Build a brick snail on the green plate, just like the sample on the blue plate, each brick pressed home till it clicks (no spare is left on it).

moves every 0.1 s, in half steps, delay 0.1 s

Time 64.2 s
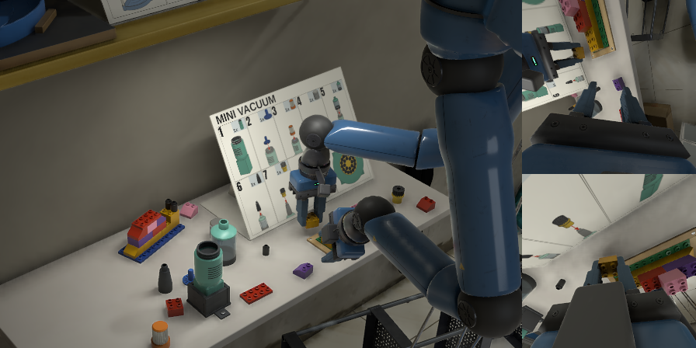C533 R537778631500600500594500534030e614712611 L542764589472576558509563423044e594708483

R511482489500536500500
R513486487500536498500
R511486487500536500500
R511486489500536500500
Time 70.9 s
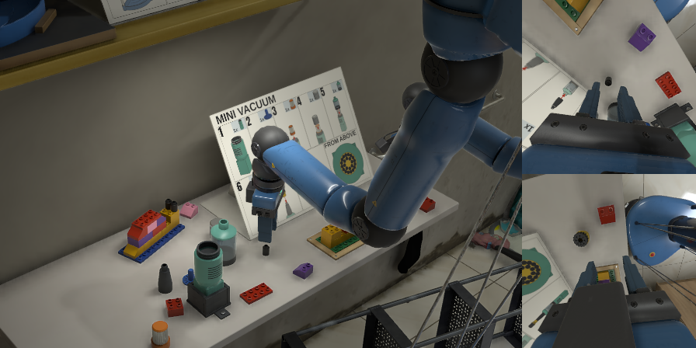C533 R595766649500600500566500425049e652715593 L512772609501600502474502403033e558711543

R556528536 L500512500
R541528526 L502506500500500500500
R522526514
R507520505
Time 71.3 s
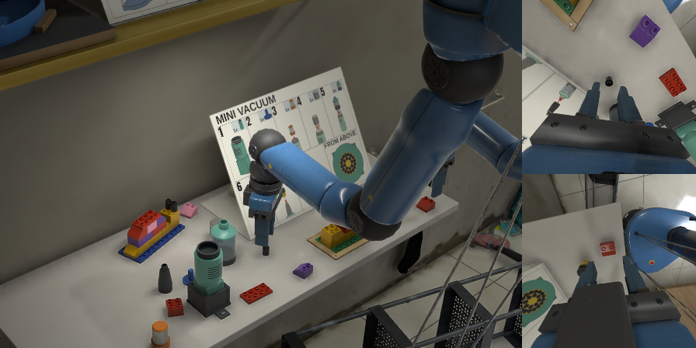C533 R608772657500600500566500425049e650714589 L511775610500600500472500404033e557710545

R500512502500502500500
R500506500
R500502500500500500500
hold
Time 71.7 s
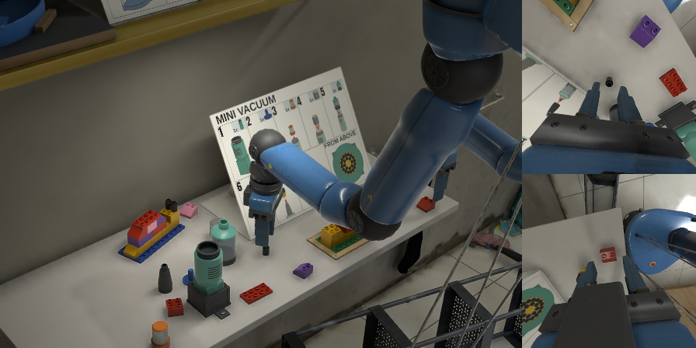C533 R609775658500600500565500424049e650715589 L511775610500600500472500404033e557710545

hold
L498524500
L498546500
L498540500
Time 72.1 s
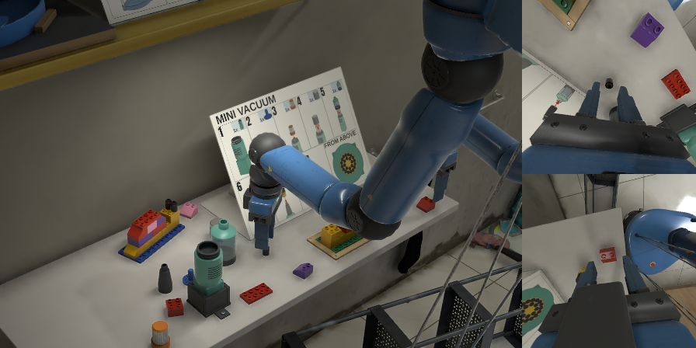C533 R609775658500600500565500424049e650715589 L511779610500600500472500404033e557710545

L500524500
L500512500
hold
hold
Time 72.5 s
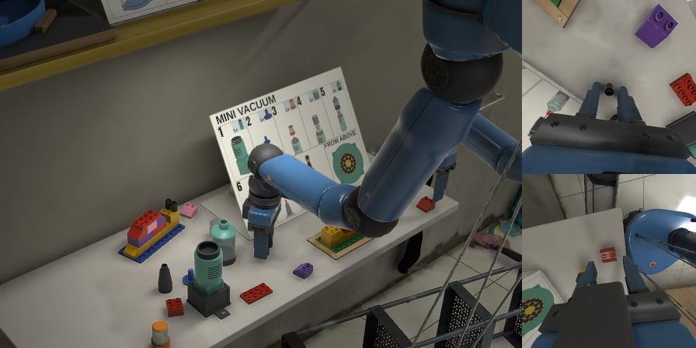C533 R609775658500600500565500424049e650715589 L510784610500600500472500404033e556710546

L502498500500500500473
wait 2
L500500498
hold
L500500500
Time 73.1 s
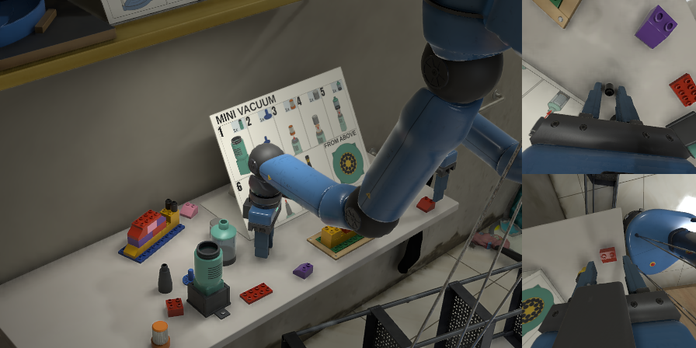C533 R609775658500600500565500424049e650715589 L511784610500600500472500404021e556710546

hold
hold
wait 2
L500488500
L504474502500502500500
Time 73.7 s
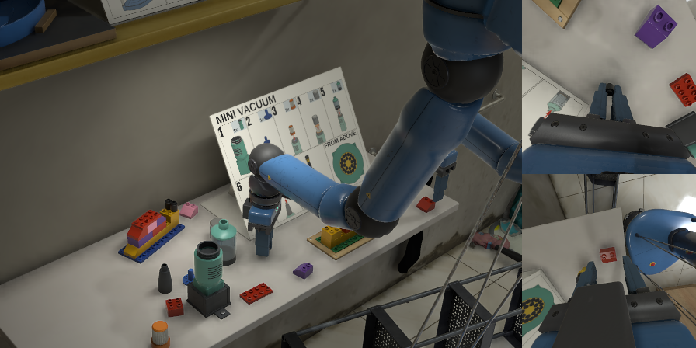C533 R609775658500600500565500424049e650715589 L511784610500600500472500404014e556710546

L521460506500512500500
L540448512498524500500
L556446518498532500500
L567452523500534500500
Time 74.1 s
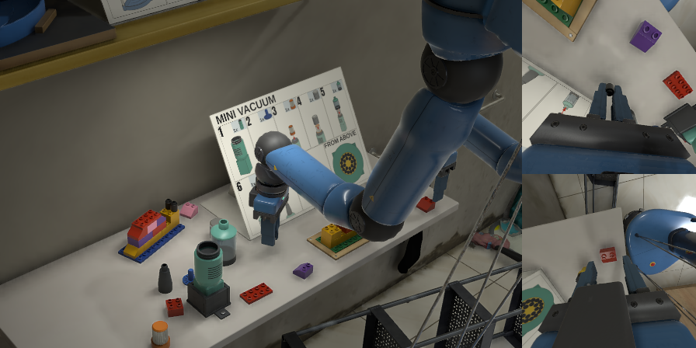C533 R609775658500600500565500424049e650715589 L515775611500600500463500407014e559711545

R500500500 L573458524500534500500
L575460524500534500500
L573464524500532498500
L569472523500530498500
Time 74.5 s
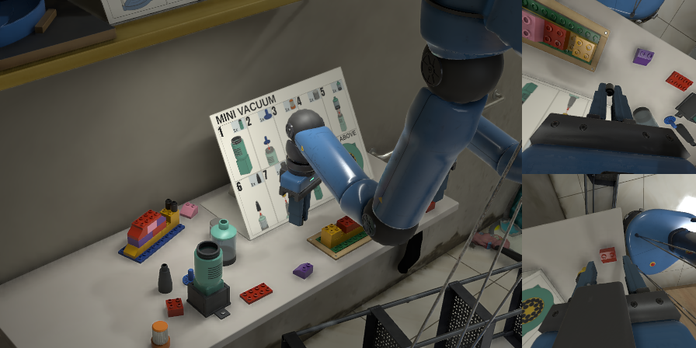C533 R609775658500600500565500424049e650715589 L531765616499600500440500420014e565712543

L557490520500526500500
L542506514500520500500
L521514506500510498500
L506516501
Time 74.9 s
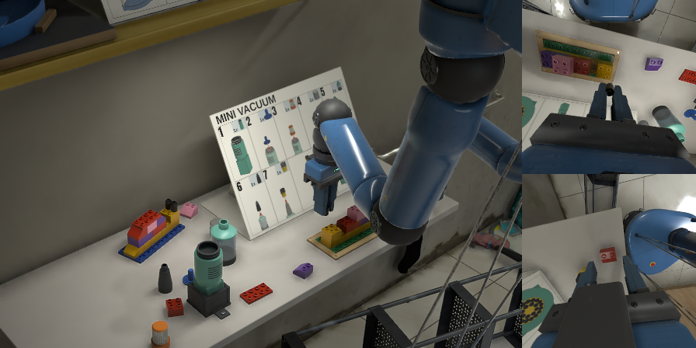C533 R609775658500600500565500424049e650715589 L544763620499600500426499433014e568712544

L500512500500500500500
L500508500
hold
hold
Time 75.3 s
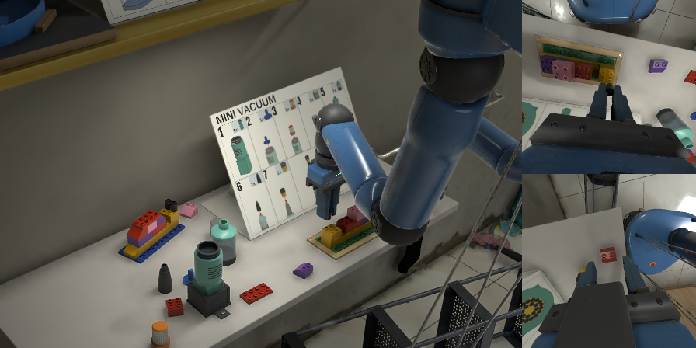C533 R608775658500600500565500424049e650715589 L545765620500600500425500434014e568712544

L500500500
hold
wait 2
R500524500 L500510500
R498546500 L498522498
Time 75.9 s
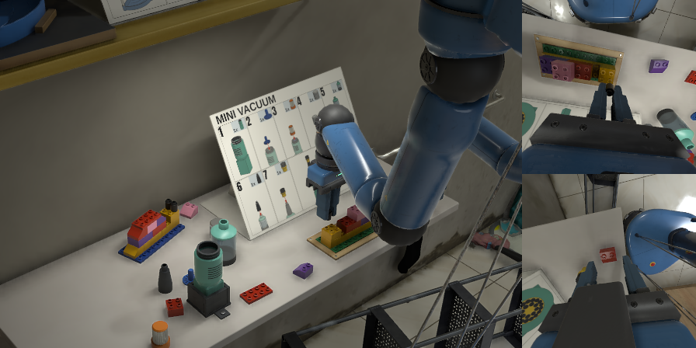C533 R609775658500600500565500424049e650715589 L545766620500600500425500434014e568712544

R498540502500498500500 L498522498
R500524502 L500516500
R500510500 L502512500
R500502498 L500510500
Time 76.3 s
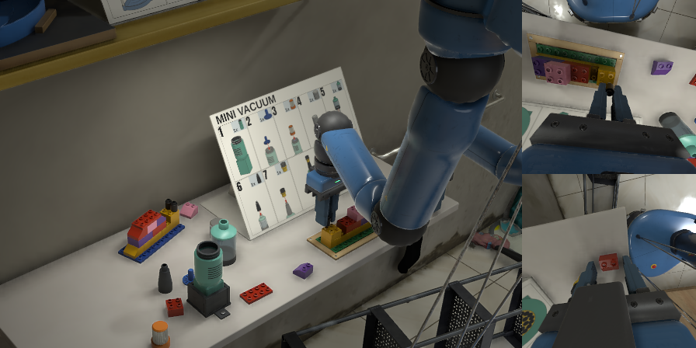C533 R608784658500600500566500425049e649715590 L544770620500600500425500434014e568712544

L500508500
L500506500
hold
hold
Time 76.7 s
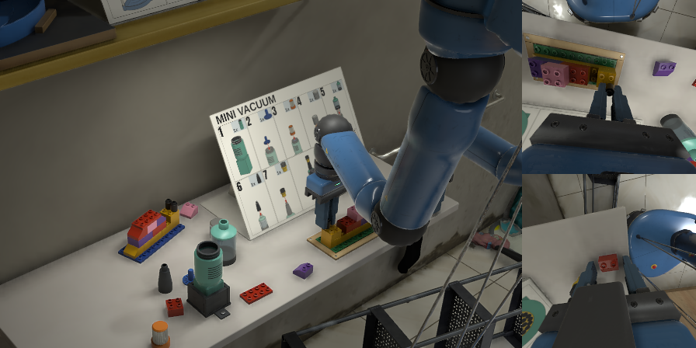C533 R608784658500600500566500425049e649715590 L544772620500600500425500434014e568712544

L500512500
L500518500
L500526500
L500532500
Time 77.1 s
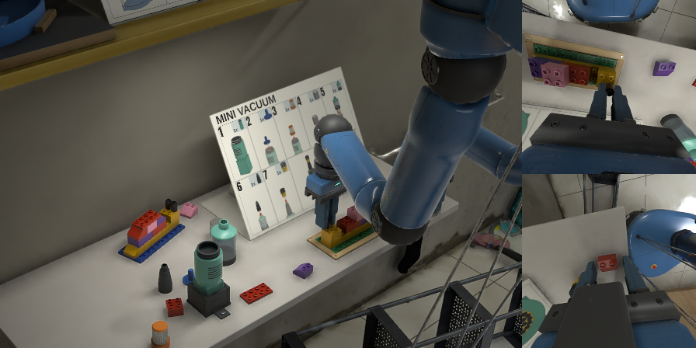C533 R609784657500600500566500425049e649715590 L544772620500600500425500434014e568712544

L500534498
L502534498
L502534498
hold
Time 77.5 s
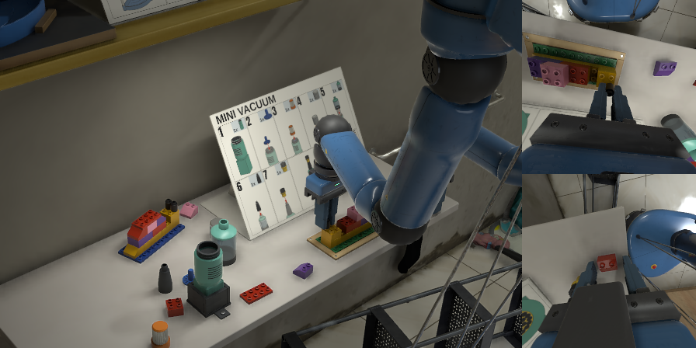C533 R609784657500600500566500425049e650715590 L544772620500600500425500434014e568712545

hold
L502518498
L502506498
L502504498
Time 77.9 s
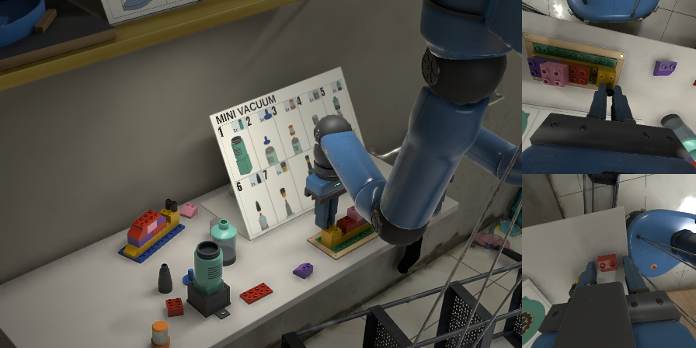C533 R608784658500600500566500425049e650715590 L544772620500600500425500434014e568712544

hold
hold
hold
hold
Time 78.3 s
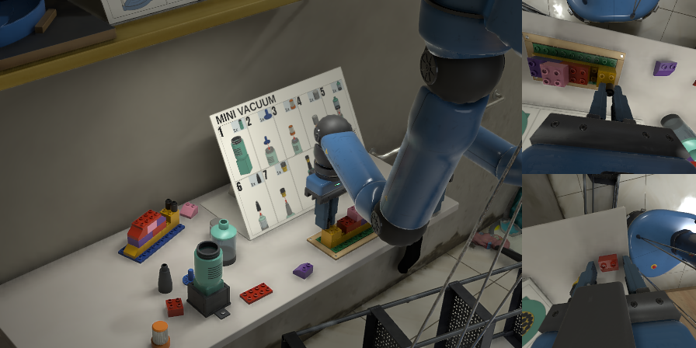C533 R608784658500600500566500425049e650715590 L544772620500600500425500434014e568712544

hold
L502500500
L500496500
hold
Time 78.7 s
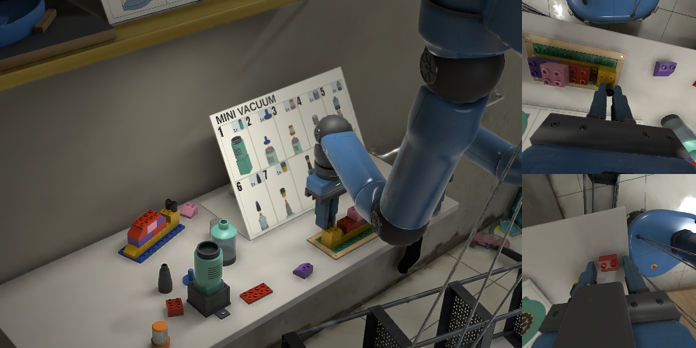C533 R608784658500600500566500425049e650715590 L545772620500600500425500434014e568712544

L500500500
L500504500
L500506500
hold
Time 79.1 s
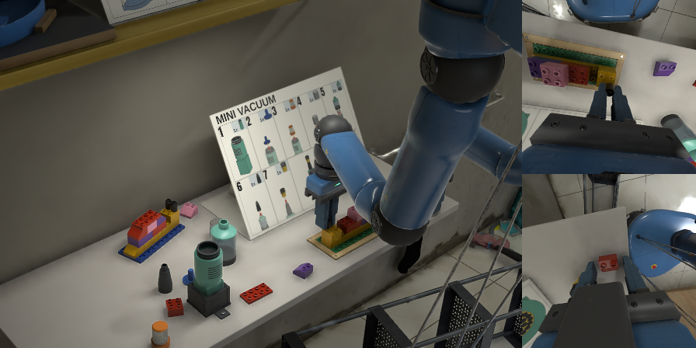C533 R608784658500600500566500425049e650715590 L544772620500600500425500434014e568712544

hold
L500500500
L500496500
L500494500505500506500
L502494500511500509500
L502498498509500507500
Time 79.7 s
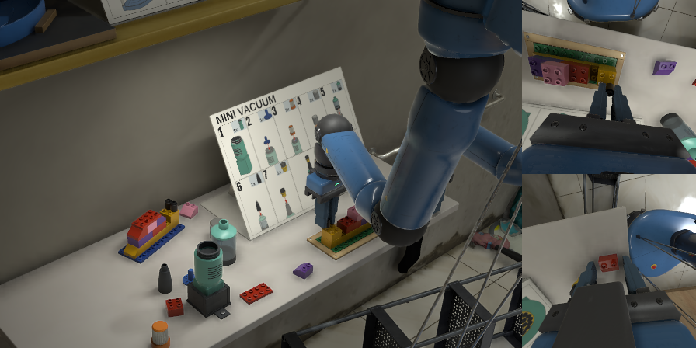C533 R608784658500600500566500425049e650715590 L544771620498600501425499434014e569713543

L502502498
hold
hold
hold
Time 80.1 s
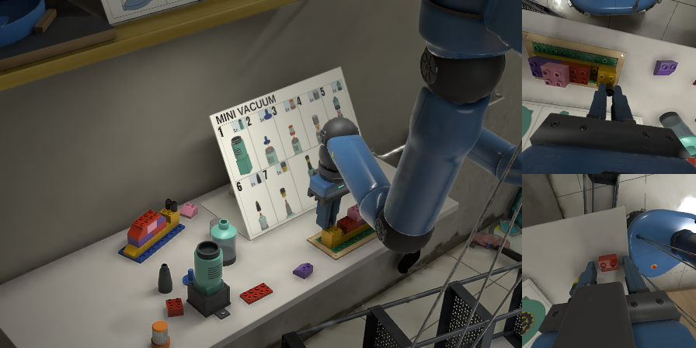C533 R608784658500600500566500425049e650715590 L545771620495600505425500434014e570713540

L500500500
L500500500
hold
hold
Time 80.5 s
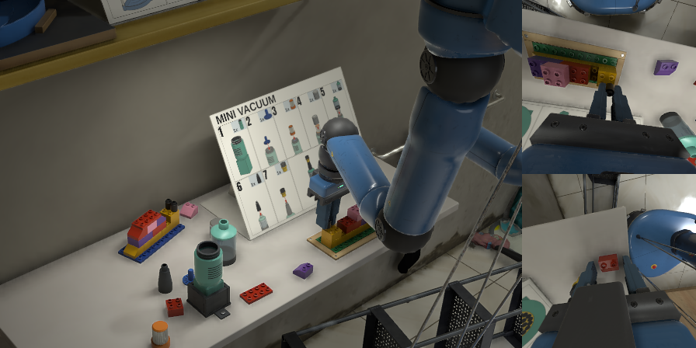C533 R608784658500600500566500425049e650715590 L545771620495600505425500434014e570713540

L500504500
L500508500
L500512500
L500520500
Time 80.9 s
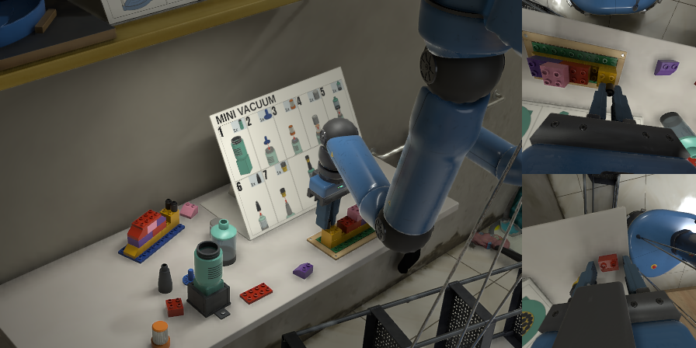C533 R608784658500600500566500425049e650715590 L545772620495600505425500434014e570713541

L500528500
L500534498
L500538498
hold
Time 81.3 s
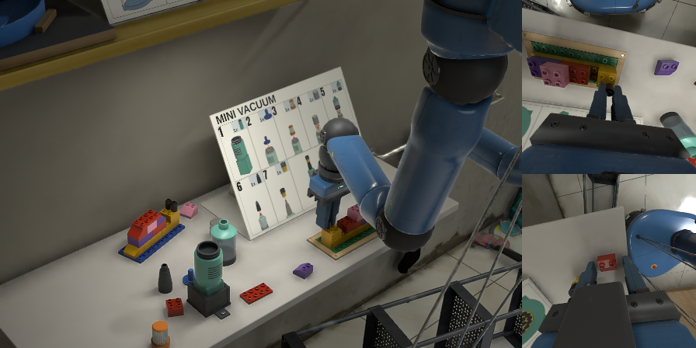C533 R609784657500600500566500425049e649715590 L545772620495600505425500434014e570713541

hold
L500518498
L502502498
L502498498
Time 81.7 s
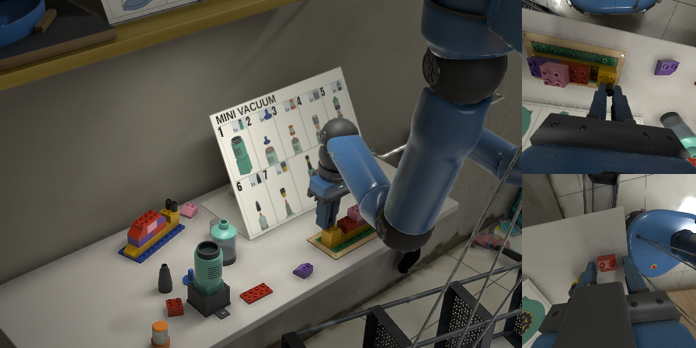C533 R609784657500600500566500425049e650715590 L545772620495600505425500434014e570713541

hold
hold
hold
L500500500
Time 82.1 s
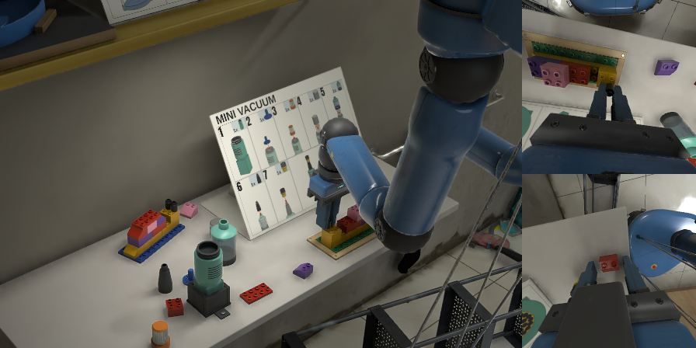C533 R608784658500600500566500425049e649715590 L545772620495600505425500434014e570713540

hold
L498502502
L500502500
L500502498
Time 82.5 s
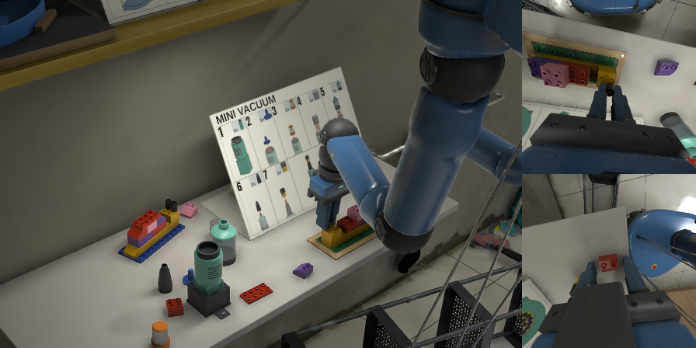C533 R608784658500600500566500425049e650715590 L545772620495600505425500434014e570713540

L500504498
hold
hold
L500510500
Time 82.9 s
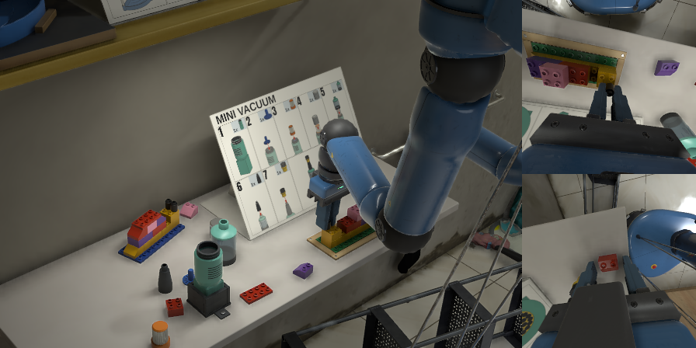C533 R608784658500600500566500425049e650715590 L545772620495600505425500434014e570713540

L500518500
L500520500
L500526498
L500528498
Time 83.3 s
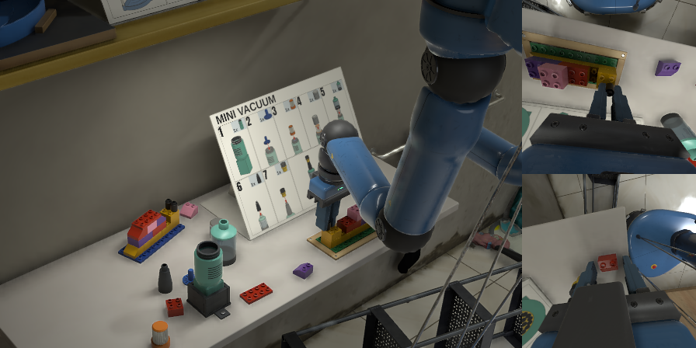C533 R608784657500600500566500425049e649715590 L545773620495600506425500434014e570713541

L500530498
hold
hold
R498502504500500500469 L500516498498500498514
L502504498
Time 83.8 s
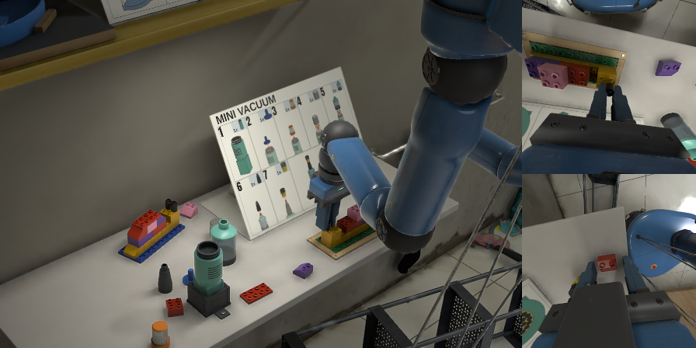C533 R609784657500600500566500425049e650715590 L545773620495600506425500434014e570713541

R498500502 L502500498
L500498500
hold
hold
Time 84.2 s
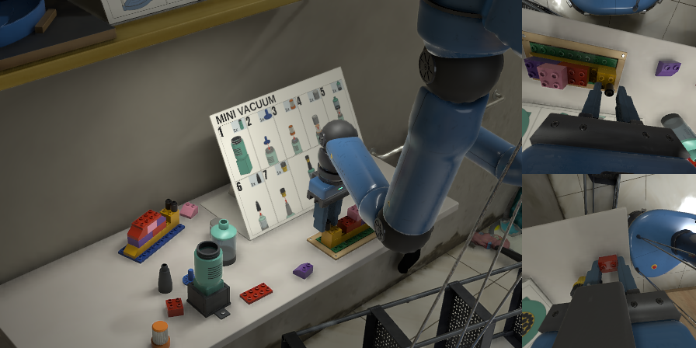C533 R608784658500600500566500425031e650715590 L545773620495600505425500434028e570713540

hold
hold
hold
hold
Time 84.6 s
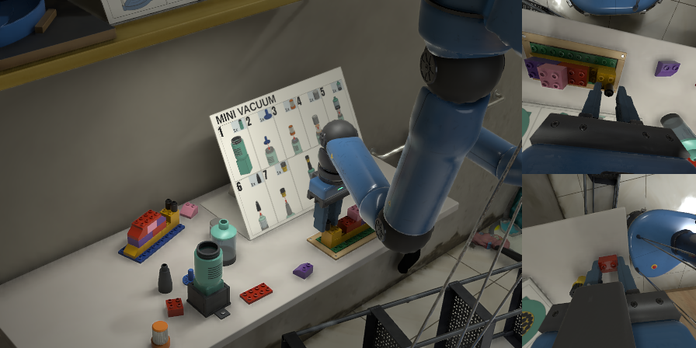C533 R608784658500600500566500425030e650715590 L545773620495600505425500434028e570713540

hold
R500488500 L502486500500500500521
R500476500500498500500 L500472496
R500474498500484500500 L492458481498496498500
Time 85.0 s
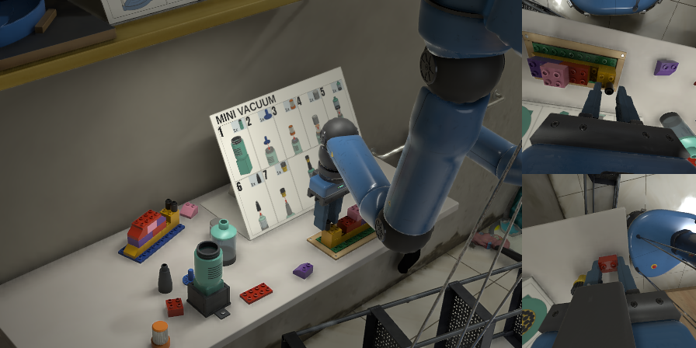C533 R608782658500600500566500425030e650715590 L545771620495600505425500434028e570713540

R500478498500472500500 L484452468498490498500
R498488500500480500500 L487468477
R498496500 L497490492
hold
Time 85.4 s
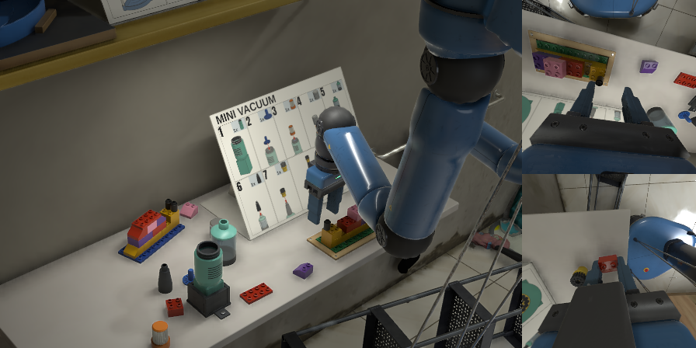C533 R608778658500600500576500435030e650715590 L542763615496600504428500431049e570714538

L500500500
hold
hold
hold
R500490498500484500500 L482506462498492498500
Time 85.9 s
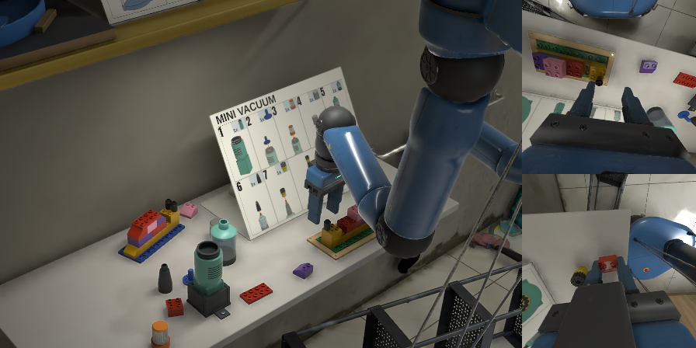C533 R608778658500600500576500435030e650715590 L542763615496600504428500431049e570714538

R498480498500468500500 L463514424496486496500
R496478496500464498500 L461524416497486494500
R494478497500464498500 L463530424498486496500
R494478497500462500500 L474536443496488498500
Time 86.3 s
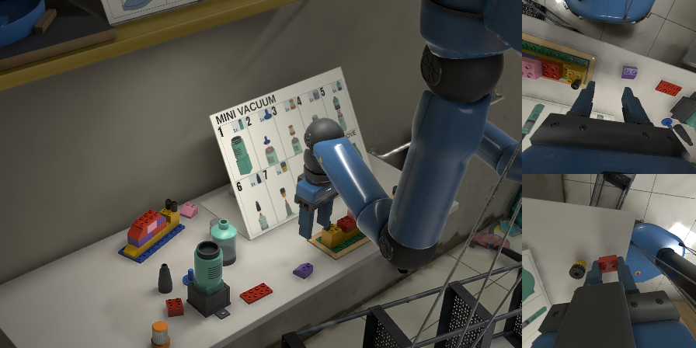C533 R608775657500600500587500450030e650715590 L536766603499600502433500425049e571715530

R494480497500462500500 L484538464498492498500
R492480497500464500500 L492530483498496498500
R489482495500464500500 L498520496
R487482493500464500500 L500512500
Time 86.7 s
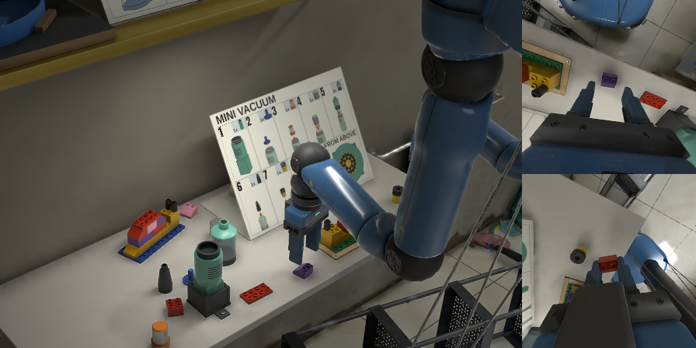C533 R606770657500600500597500477030e650715590 L532773594500600500439500421049e572716525

R487482493500464500500 L500506500
R485484492498464500500
R485486492498464500500
R485488492500462500500
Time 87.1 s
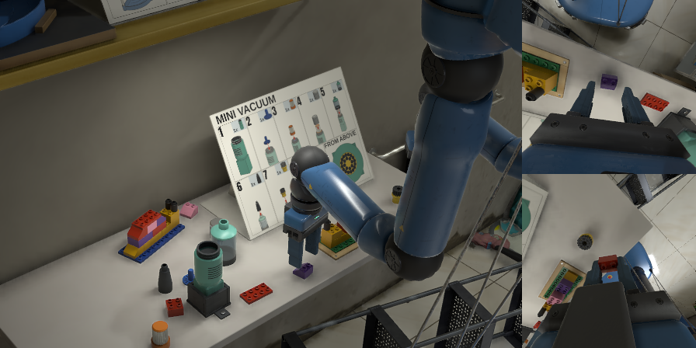C533 R603766655500600500600500505030e651715592 L531775594500600500439500421049e572716525

R483488490500462500500
R483488490500464500500
R483490490500464502500
R481490490500464502500
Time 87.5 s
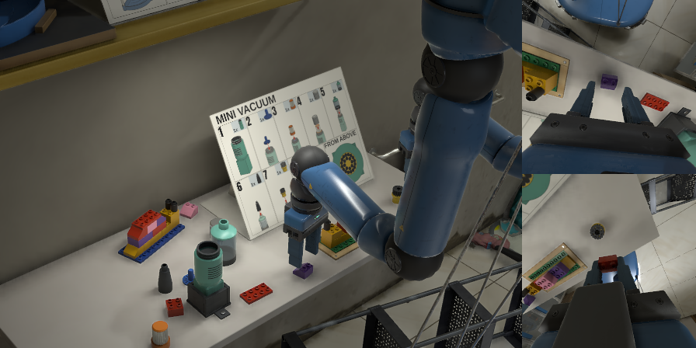C533 R599764653500600500594500534030e651715593 L531775594500600500439500421049e572716525

R481492490500464500500
R481494490500464500500
R481494490500464500500
R481494490500464500500
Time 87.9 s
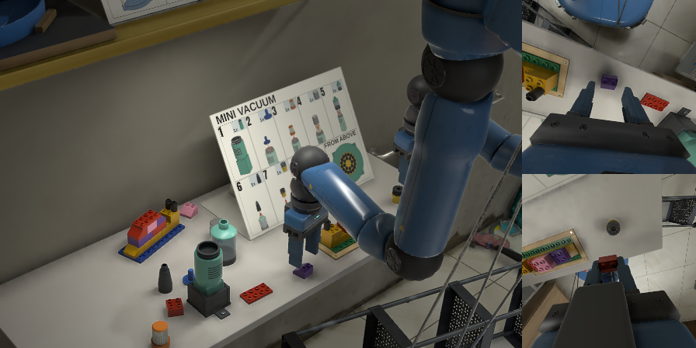C533 R595762651500600500581500559030e651715595 L531775594500600500439500421049e572716525

R483494490500464500500
R483496488500462500500
R481496488500462500500
R479496490498464500500
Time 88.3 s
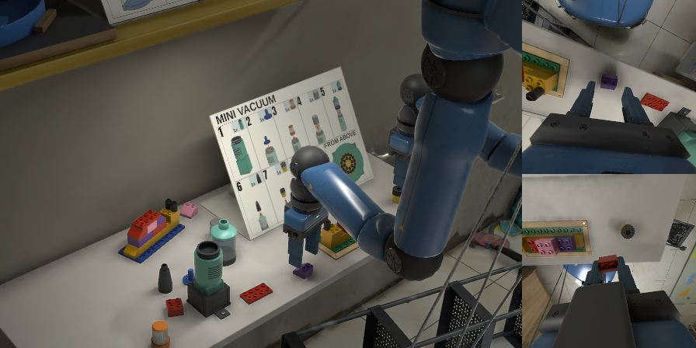C533 R591761649500600500561500579030e650715597 L531775594500600500439500421049e572716525

R479498490498464500500
R481498490500464500500
R481496490500464500500
R481496488500464500500
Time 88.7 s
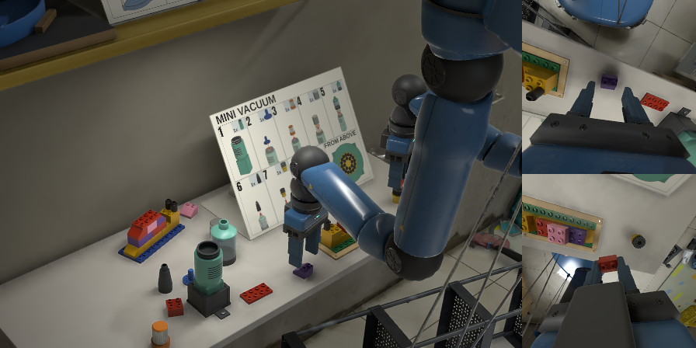C533 R586760647500600500536500593030e648716599 L531775594500600500439500421049e572716525

R481498488500464500500
R481498490500464500500
R481498490500462500500
R481500488500462500500
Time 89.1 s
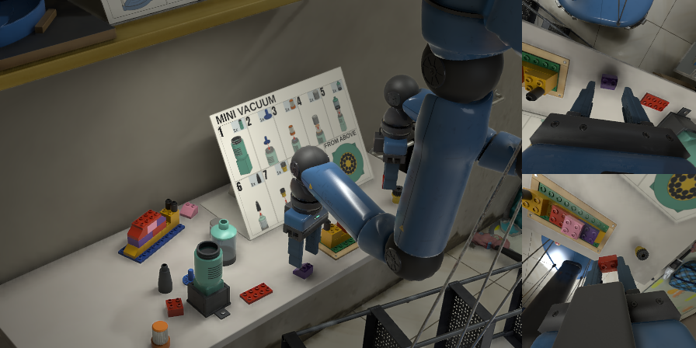C533 R582760644500600500509500600030e647716601 L531775594500600500439500421049e572716525

R481500488500464502500
R481498490500464502500
R481500490500464500500
R481502488500464500500
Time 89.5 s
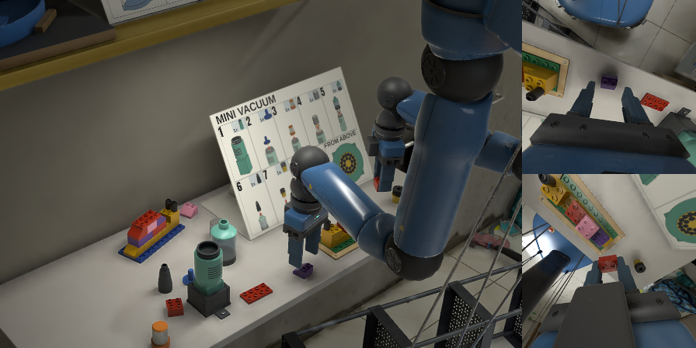C533 R577760642500600500480500598030e645716602 L531775594500600500439500421049e572716525

R481502488500464500500
R479502490500464500500
R481504490500464500500
R485512492500464500500
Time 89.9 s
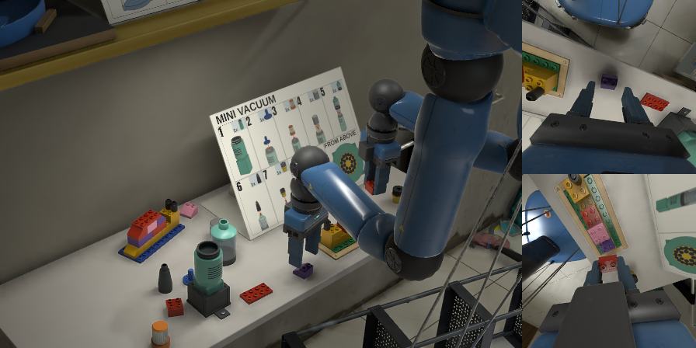C533 R573760640500600500453500588030e643716604 L531775594500600500439500421049e572716525

R489516495500468500500
R494518497500480500500
R498518498
R500512500
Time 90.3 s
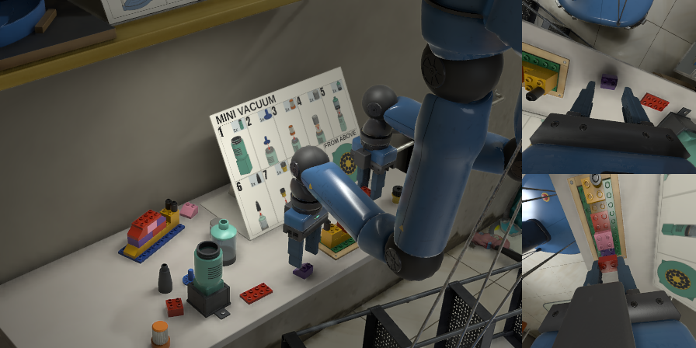C533 R570764638500600500434500576030e641716604 L531775594500600500439500421049e572716525

R502506500
R502504500
R500502500
hold
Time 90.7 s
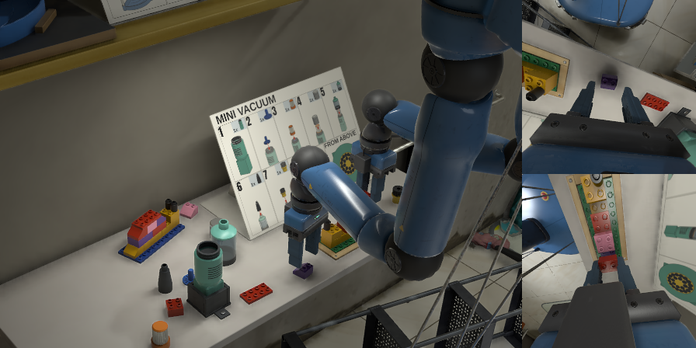C533 R570766638500600500434500575030e642716604 L531775594500600500439500421049e572716525

hold
hold
R500510498 L500524502500498500500
R500520498 L498548502
R500522498 L498542502
